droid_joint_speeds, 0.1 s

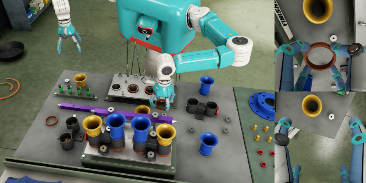R joints 97 67 -84 106 -75 84 -33, 451 -248 221, 1 0 -100, 2 -100 0, 126, tips 0 -73 123, 72 0 123, 0 72 123, -72 0 123. L joints 74 73 -72 107 -87 84 -73, 448 323 142, -1 0 -100, -53 -85 1, 53, tips 0 33 122, 33 0 122, 0 -33 123, -33 0 123. Torso joints 434. Base. Camera 1107 670 916, -58 -43 -69, -59 80 0

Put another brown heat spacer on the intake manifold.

[0.01, 0.00, 0.00, 0.00, 0.00, 0.00, 0.00, 0.00, 0.000, 0.000, 0.000, 0.000, 0.000, 0.000, 0.000, 0.000, 0.000, 0.000, 0.000, 0.000, 0.12, -0.55, -0.03, 0.12, -0.15, 0.06, 0.67, 0.70, 0.000, 0.000, 0.000, 0.000, 0.000, 0.000, 0.000, 0.000, 0.000, 0.000, 0.000, 0.000, -0.002, 0.000, 0.000, 0.00]
